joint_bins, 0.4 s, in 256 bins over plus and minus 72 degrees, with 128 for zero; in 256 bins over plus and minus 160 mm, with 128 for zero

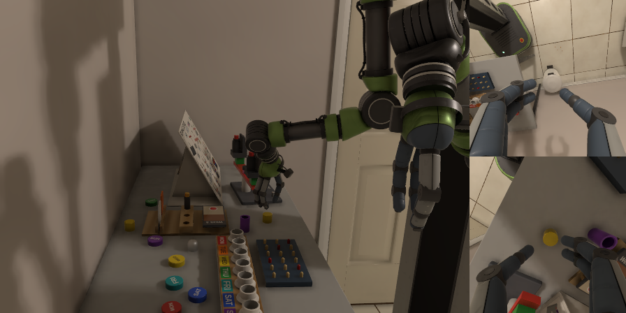R joints 35 -15 95 -34 -101 -58, 234 -401 70, 0 0 -100, 92 38 0, 42, tips 0 -30 145, 12 29 146, -12 29 146. L joints 7 0 132 -29 -101 -145, 438 318 366, 0 0 -100, 57 82 0, 36, tips 0 27 146, 12 -26 147, -12 -26 147. Torso joints 803. Base. Camera 862 673 578, -41 -87 -28, -91 42 2

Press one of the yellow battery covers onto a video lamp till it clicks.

128 129 124 128 130 130 92 128 128 128 128 128 128 128 128 128 128 128 128 128 128 128 73 128 128 128 128 128 128 128 128 128 128 128 128 128
